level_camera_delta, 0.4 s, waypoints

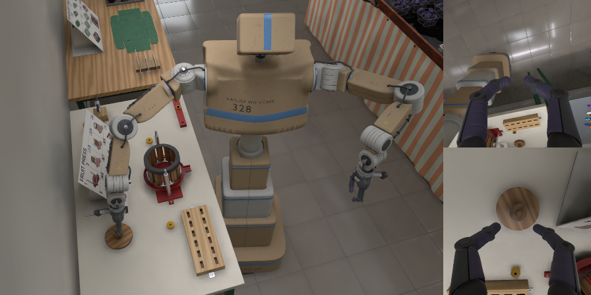R -409 1437 764, -12 99 -3, -22 0 97, 57, tips 0 -37 146, 0 37 147. L 514 1225 791, 0 100 0, 4 0 -100, 24, tips 0 20 146, 0 -20 147. Base. Camera 1537, 1 77 64, 100 -1 0

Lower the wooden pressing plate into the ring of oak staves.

R478508499500494501499t500500500i500500500 L500500500500500500501t500500500i500499500
